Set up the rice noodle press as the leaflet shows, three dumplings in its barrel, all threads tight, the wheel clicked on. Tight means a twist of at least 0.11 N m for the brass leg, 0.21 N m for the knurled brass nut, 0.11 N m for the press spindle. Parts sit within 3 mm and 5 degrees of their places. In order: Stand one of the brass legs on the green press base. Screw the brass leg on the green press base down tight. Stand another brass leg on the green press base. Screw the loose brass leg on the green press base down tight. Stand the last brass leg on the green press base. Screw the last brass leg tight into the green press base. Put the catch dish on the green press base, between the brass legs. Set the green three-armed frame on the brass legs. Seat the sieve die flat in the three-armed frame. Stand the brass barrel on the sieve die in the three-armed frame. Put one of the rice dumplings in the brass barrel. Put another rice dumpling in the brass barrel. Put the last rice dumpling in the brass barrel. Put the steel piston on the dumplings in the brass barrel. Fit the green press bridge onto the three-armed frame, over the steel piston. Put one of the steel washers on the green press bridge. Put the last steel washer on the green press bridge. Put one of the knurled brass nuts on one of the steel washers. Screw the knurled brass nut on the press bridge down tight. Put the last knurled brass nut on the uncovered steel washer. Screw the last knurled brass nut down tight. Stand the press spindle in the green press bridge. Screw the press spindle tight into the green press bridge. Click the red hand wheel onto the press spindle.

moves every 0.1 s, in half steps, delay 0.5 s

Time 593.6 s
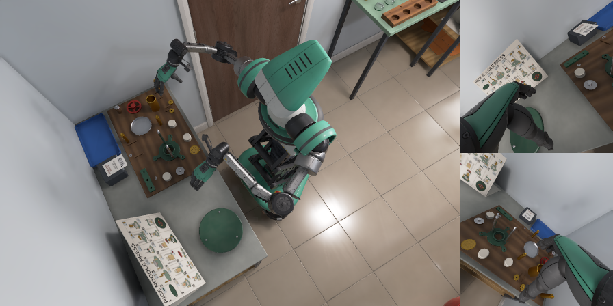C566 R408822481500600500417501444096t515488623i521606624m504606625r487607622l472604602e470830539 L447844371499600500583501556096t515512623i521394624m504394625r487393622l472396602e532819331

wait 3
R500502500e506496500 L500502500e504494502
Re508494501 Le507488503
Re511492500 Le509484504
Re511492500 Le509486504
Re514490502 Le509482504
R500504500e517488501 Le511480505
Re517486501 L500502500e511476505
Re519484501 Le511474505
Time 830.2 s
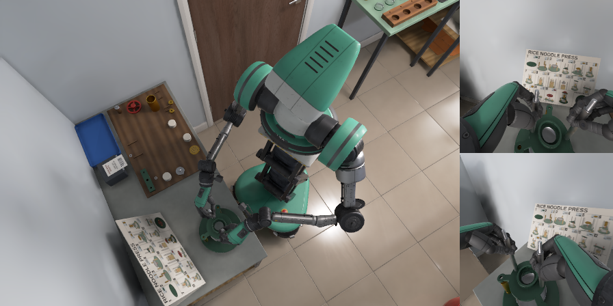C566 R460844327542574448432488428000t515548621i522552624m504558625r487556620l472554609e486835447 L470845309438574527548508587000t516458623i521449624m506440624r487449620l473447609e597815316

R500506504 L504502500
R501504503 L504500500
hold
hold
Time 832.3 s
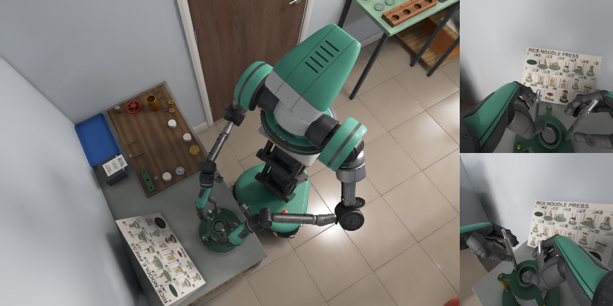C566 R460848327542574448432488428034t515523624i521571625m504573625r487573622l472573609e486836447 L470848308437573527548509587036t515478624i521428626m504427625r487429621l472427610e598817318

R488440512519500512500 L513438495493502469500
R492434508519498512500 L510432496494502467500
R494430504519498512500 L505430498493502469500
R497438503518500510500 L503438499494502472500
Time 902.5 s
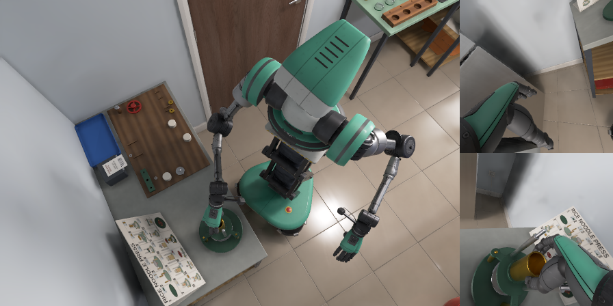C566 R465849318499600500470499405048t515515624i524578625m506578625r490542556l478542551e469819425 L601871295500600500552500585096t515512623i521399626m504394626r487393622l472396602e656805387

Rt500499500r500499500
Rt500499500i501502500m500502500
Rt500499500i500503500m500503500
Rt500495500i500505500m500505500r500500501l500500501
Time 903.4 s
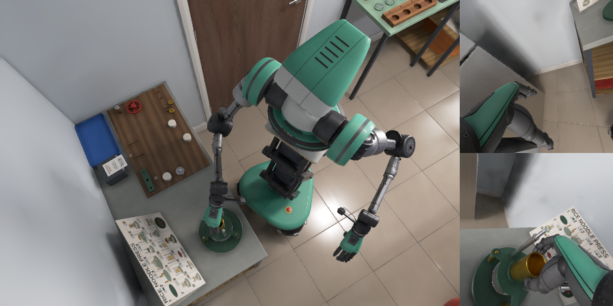C566 R466849318499600500470499405055t515512625i524581625m506581626r490541556l478542551e469819424 L601871295500600500552500585096t515512623i521399626m504394626r487393622l472396602e656805387

Rr500500502l500500502
Rr500500502
Rr500500502
Rl501500501
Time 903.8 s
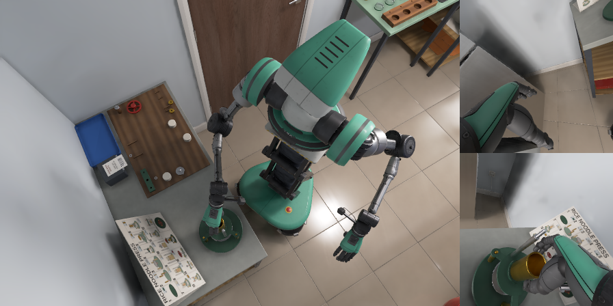C566 R466849318499600500470500405064t515507625i524586625m506586626r490540562l478540556e469819424 L601871295500600500552500585096t515512623i521399626m504394626r487393622l472396602e656805387

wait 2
R500488500
R500476500t500502500i500498500m500498500
R500460500t500504500
R498448504t500501500
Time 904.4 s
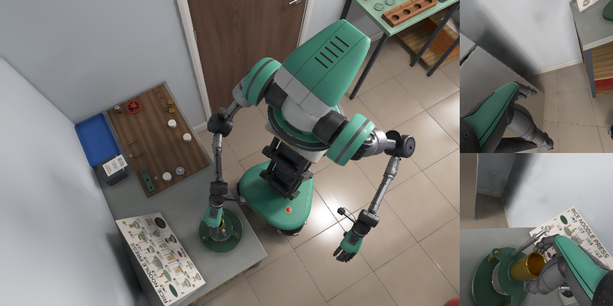C566 R466849318499600500470500405064t515507625i524586625m506586626r490540566l479540559e469819424 L601871295500600500552500585096t515512623i521399626m504394626r487393622l472396602e656805387

R495432507t500504500i499497500m500497500
R492422514500502500500t500499500i499500500m500499500e476476494
R486424529500504500500i500501500
R479436545500504500500t500499500m500501500
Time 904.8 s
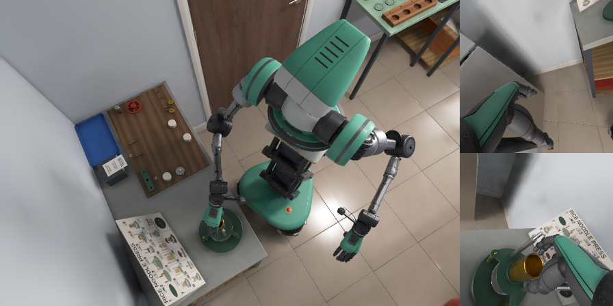C566 R466844318499600500470500405061t515509625i524585625m506585626r490540566l479540559e468818424 L601871295500600500552500585096t515512623i521399626m504394626r487393622l472396602e656805387

R470452561501506498500
R464470576501506498500
R460488587500508500500
R455506592503508499500
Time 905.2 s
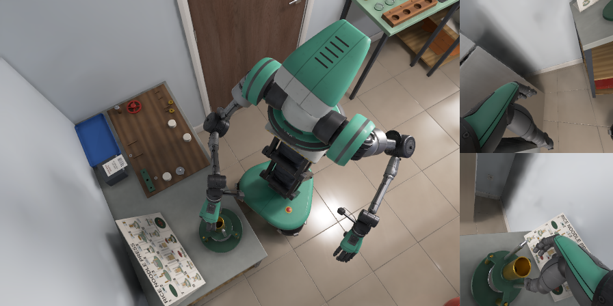C566 R464828322499600499468499405059t515510625i523584625m506583626r490540566l479540559e463814423 L601871295500600500552500585096t515512623i521399626m504394626r487393622l472396602e656805387

R455518594503508499500
R457526593501508498500
R458534591500508500500
R456540590502508501500
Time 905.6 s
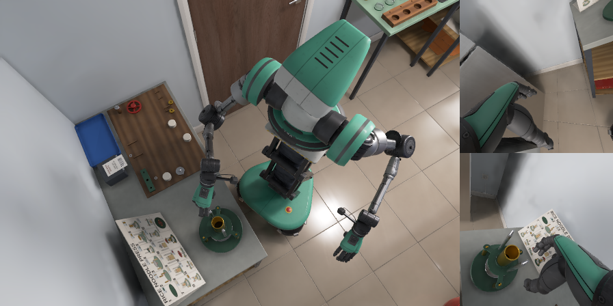C566 R456821337499600499464498407060t515509625i524584625m506584626r490540566l479540559e459813436 L601871295500600500552500585096t515512623i521399626m504394626r487393622l472396602e656805387

R456542590503508499500
R459544589501508498500
R460544587500508500500e529470592
R460544587502508501500e535472582
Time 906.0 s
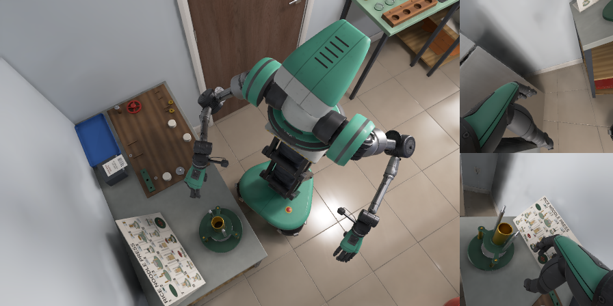C566 R447827357499600499458499409060t515509625i524584625m506584626r490540566l479540559e459812458 L601871295500600500552500585096t515512623i521399626m504394626r487393622l472396602e656805387

R460544587502508501500e541476573
R460544587500508500500e547486563
R459546589502508501500e554498553
R459546589502510501500
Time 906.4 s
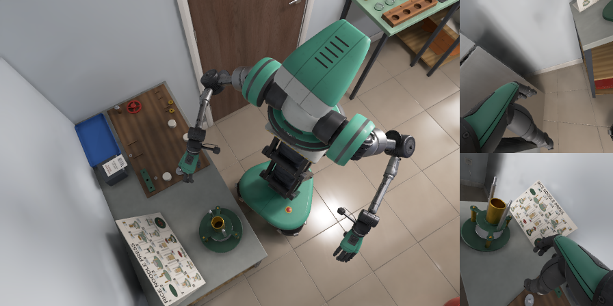C566 R437836377500600499453499412060t515509625i524584625m506584626r490540566l479540559e463806480 L601871295500600500552500585096t515512623i521399626m504394626r487393622l472396602e656805387

R457544588502510501500
R459544589503508499500
R460544587501508498500
R460546587500508500500
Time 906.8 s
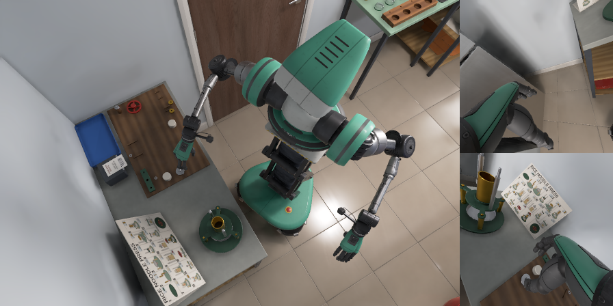C566 R428846396499600499447499415060t515509625i524584625m506584626r490540566l479540559e474803495 L601871295500600500552500585096t515512623i521399626m504394626r487393622l472396602e656805387

R457544588502508501500
R457544588502510501500
R459544589502510501500
R459544589502508501500
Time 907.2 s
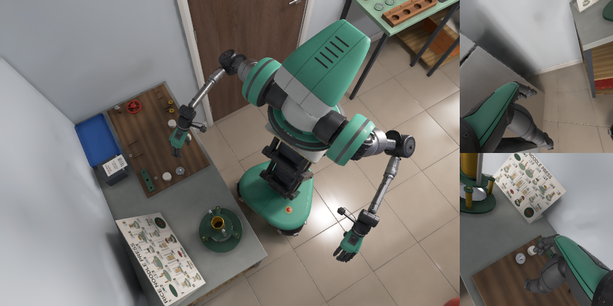C566 R419856415500600499442500419060t515509625i524584625m506584626r490540566l479540559e484804501 L601871295500600500552500585096t515512623i521399626m504394626r487393622l472396602e656805387

R459544589500508500500
R459542589500508500500
R460542587502510501500
R460542585502510501500
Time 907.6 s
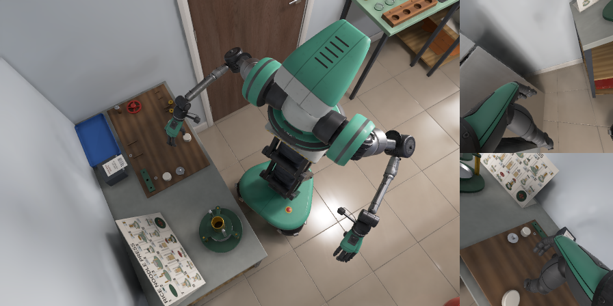C566 R410865434500600500437500423060t515509625i524584625m506584626r490540566l479540559e490804503 L601871295500600500552500585096t515512623i521399626m504394626r487393622l472396602e656805387

R464538576502508501500
R469534563502506501500
R479526545
R486518529502502501500
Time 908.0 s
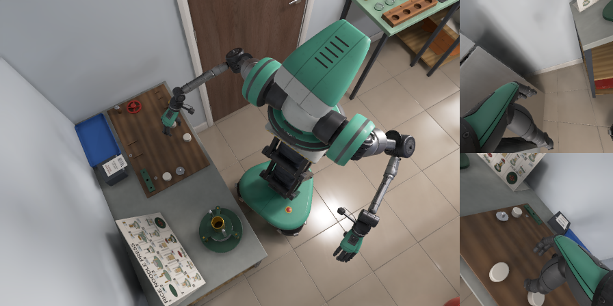C566 R401875453500600500432500427060t515509625i524584625m506584626r490540566l479540559e490805503 L601871295500600500552500585096t515512623i521399626m504394626r487393622l472396602e656805387

R494508515
hold
hold
hold
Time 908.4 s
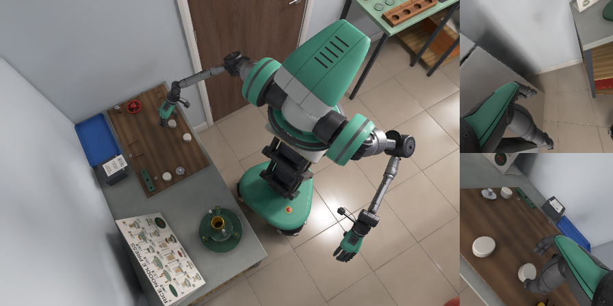C566 R394883467500600500429500430060t515509625i524584625m506584626r490540566l479540559e487808499 L601871295500600500552500585096t515512623i521399626m504394626r487393622l472396602e656805387

hold
hold
hold
R501506498
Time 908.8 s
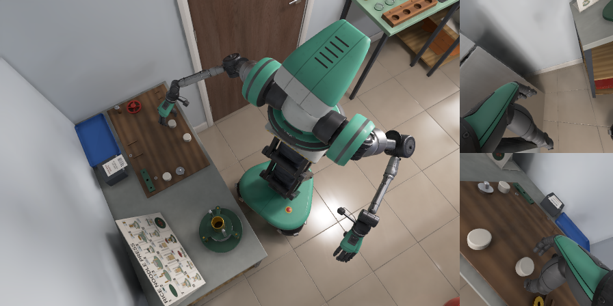C566 R393884469500600500429500430060t515509625i524584625m506584626r490540566l479540559e486808499 L601871295500600500552500585096t515512623i521399626m504394626r487393622l472396602e656805387

R501516498
R501526498
R502532496t500502500i500497500m500497500
R501530498i500499500m500498500
R501522498t500507499i500497500m500496499r500500498l500500499
R500512500t500500499i500499500m500499500r500499500l500499501
Rt500504500i500497500m500497500r500500499l500499500
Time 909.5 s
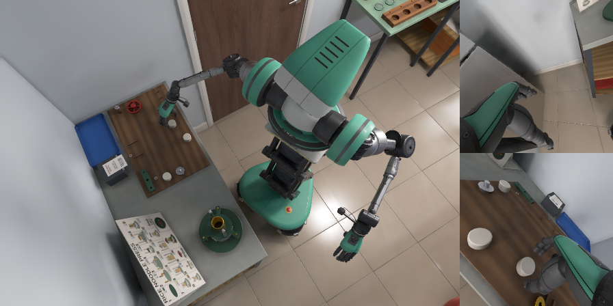C566 R394886469500600500429500430060t515509625i524584625m506584626r490540566l479540559e486809497 L601871295500600500552500585096t515512623i521399626m504394626r487393622l472396602e656805387

Rt500499500i500499500m500500501r500500501l500500501
Rt500503501i500497500m500497500
Rt500504500i500495500m500495500
Rm500494500
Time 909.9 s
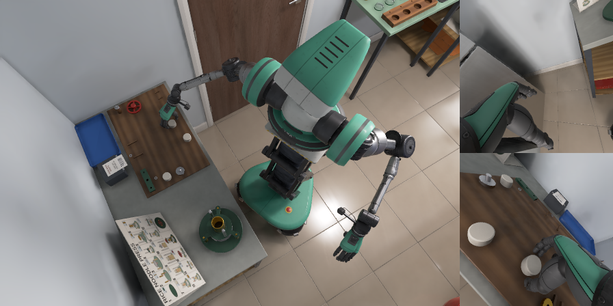C566 R394892468500600500429500430053t515514624i524582625m506581625r490540565l479540559e485812495 L601871295500600500552500585096t515512623i521399626m504394626r487393622l472396602e656805387

Rt500504500i500495500m500495500
Rt500504500i500495500m500495500
Ri500495500m500494500
Rt500499500i500495500m500499500
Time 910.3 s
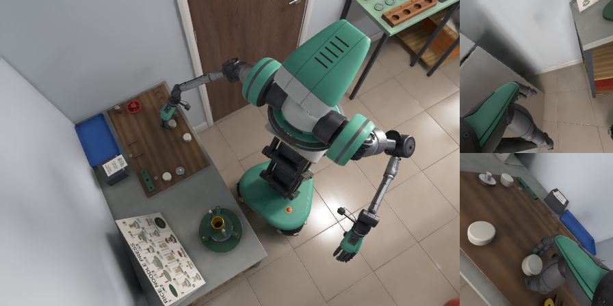C566 R394892468500600500429500430048t515515625i524579625m506578626r490540566l479539560e485812495 L601871295500600500552500585096t515512623i521399626m504394626r487393622l472396602e656805387

Rt500504500i500499500m500498499
Rt500509498i499498499m500497498r500500497l500500498
Rl501500497
Rt500508499i500497499m500496499r500500497
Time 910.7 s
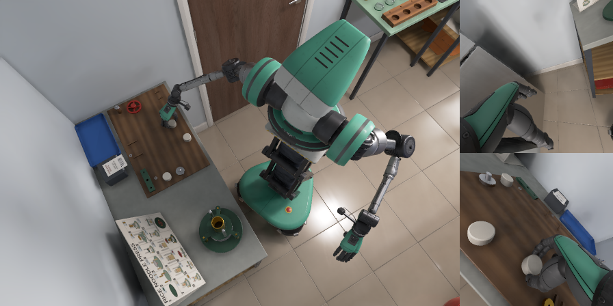C566 R394892468500600500429500430040t515518625i524573626m506573626r490540566l479539560e485812495 L601871295500600500552500585096t515512623i521399626m504394626r487393622l472396602e656805387

Rt500506499r500500497l501501498
Ri500496500r500500497l500500498
Rl500500498
Rr500501498l500500498
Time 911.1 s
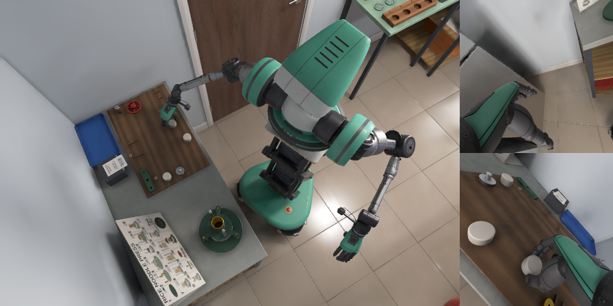C566 R394892468500600500429500430038t515520624i524573625m506572625r490540564l479539558e485812495 L601871295500600500552500585096t515512623i521399626m504394626r487393622l472396602e656805387

hold
R500496500
R501488498r500501499l500501499e501488509
R502478494
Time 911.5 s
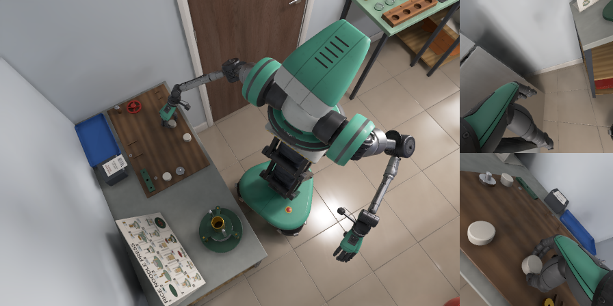C566 R394892468500600500429500430036t515520624i524572625m506571625r490540561l479540555e485812495 L601871295500600500552500585096t515512623i521399626m504394626r487393622l472396602e656805387

R508466482
R513458469500498500500
R523450451498494499500
R531448435498492499500t501507499r499501499
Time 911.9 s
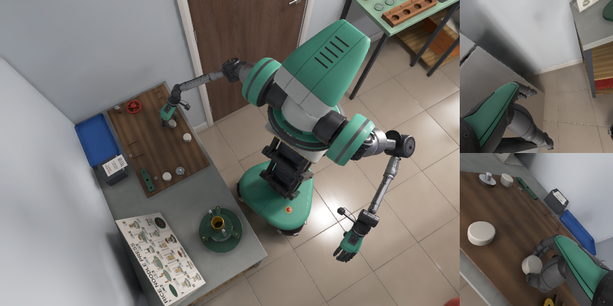C566 R394891468500600500429500430036t515521624i524571626m506571625r490541559l479540554e485811496 L601871295500600500552500585096t515512623i521399626m504394626r487393622l472396602e656805387

R537450420500492500500i499497499l500500499
R540452413498492499500t501508499i499496499m500496499r500501498
R542452409498492499500l500501498
R542452409498492499500t501508499r500501498
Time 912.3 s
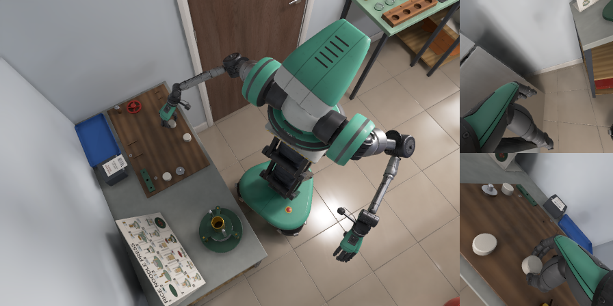C566 R397883462500600500430500429035t515521624i524571626m506571625r490542559l478541553e488807500 L601871295500600500552500585096t515512623i521399626m504394626r487393622l472396602e656805387

R542454409498490499500m500496499
R544454410499490497500
R542452409501492498500e476494494
R542454409500492500500e472496490
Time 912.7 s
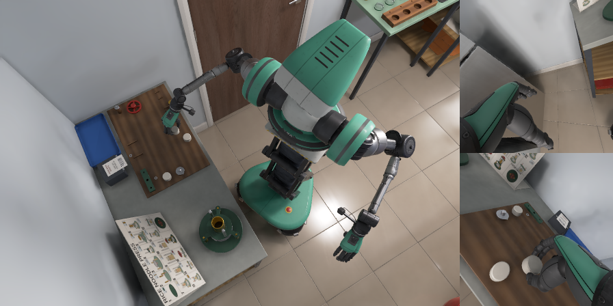C566 R406872444500600500434500425035t515522624i523571625m506571625r490543557l478541552e490804503 L601871295500600500552500585096t515512623i521399626m504394626r487393622l472396602e656805387

R541454411498492499500e467498486
R541452411498490499500
R541452411500490500500
R541452411500492500500
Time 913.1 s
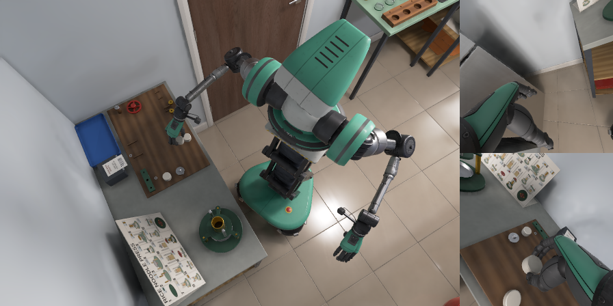C566 R415862424500600501439500421034t516522624i523571625m506570625r490543556l478542551e487803503 L601871295500600500552500585096t515512623i521399626m504394626r487393622l472396602e656805387

R543452412498492499500
R544452410498492499500
R541452411498492499500
R540452413501492498500
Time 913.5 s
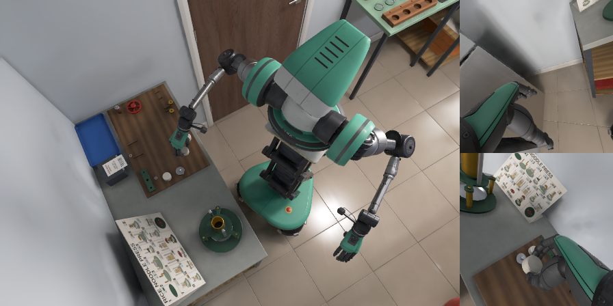C566 R424851405499600500445500417034t516522624i523571625m506570625r490543556l478542551e479803498 L601871295500600500552500585096t515512623i521399626m504394626r487393622l472396602e656805387

R541454411500492500500
R542452409498492499500
R542452409498490499500
R544452410498490499500t499507499i500496499
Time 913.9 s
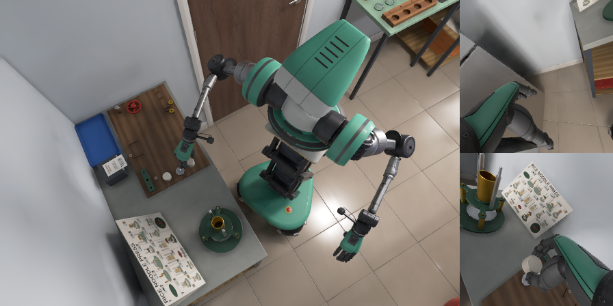C566 R434841385500600500449500414034t516522624i523571625m506570625r490543556l478542551e466801488 L601871295500600500552500585096t515512623i521399626m504394626r487393622l472396602e656805387

R544452410498492499500
R542454409498492499500
R542460409500492500500
R545468408500490500500
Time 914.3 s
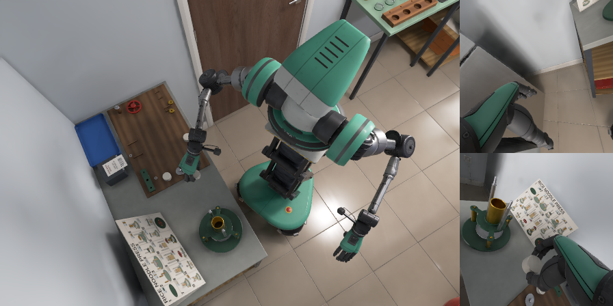C566 R443831366500600501455501411034t516522624i523571625m506570625r490543556l478542551e458808469 L601871295500600500552500585096t515512623i521399626m504394626r487393622l472396602e656805387

R545480406497490501500
R544490405497492501500
R542506415498492499500
R536522428498494499500
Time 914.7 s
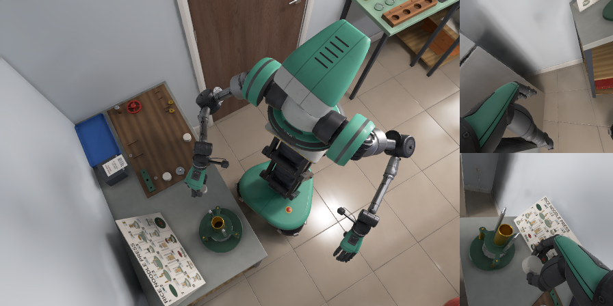C566 R452821347500600501461501408034t515522624i524570625m506570625r490543556l478542551e456811445 L601871295500600500552500585096t515512623i521399626m504394626r487393622l472396602e656805387

R525538445497496501500t502508499
R517552464497496501500
R507558483
R502556496
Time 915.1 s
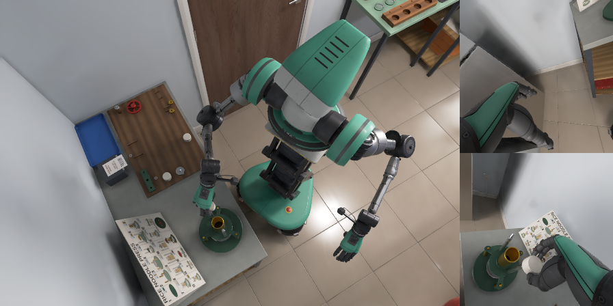C566 R462819327500600501468501405033t515522624i524570625m506570625r490543556l478542551e459810424 L601871295500600500552500585096t515512623i521399626m504394626r487393622l472396602e656805387

R499544502t500506499i500497500
R499532502500500500500t500505499i500498500m499498500r500499501
R500516500l501499501
Rr500499502
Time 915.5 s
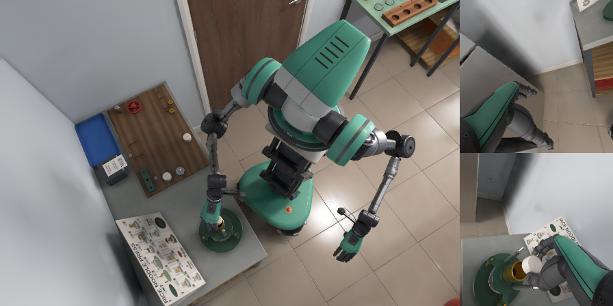C566 R466829317500600500470500405033t516522624i524571625m506570625r490543556l478542551e463812420 L601871295500600500552500585096t515512623i521399626m504394626r487393622l472396602e656805387

Rm500497499l501499502
hold
hold
hold
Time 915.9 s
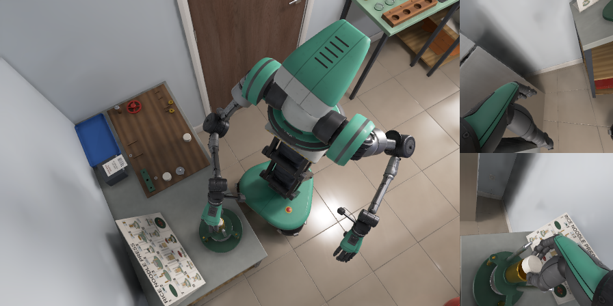C566 R466836317500600500470500405034t516522624i524571625m506571626r490542557l478542551e465814421 L601871295500600500552500585096t515512623i521399626m504394626r487393622l472396602e656805387

hold
hold
hold
hold
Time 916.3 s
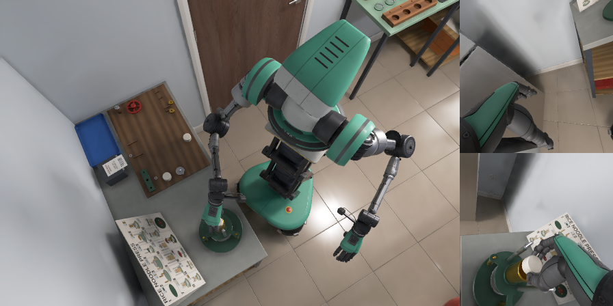C566 R466836317500600500470500405034t516522624i524571625m506571625r490542558l479541553e465814422 L601871295500600500552500585096t515512623i521399626m504394626r487393622l472396602e656805387

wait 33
Rt499505499
hold
hold
hold
hold
R497502501
R497508503
R496514505
R497516503
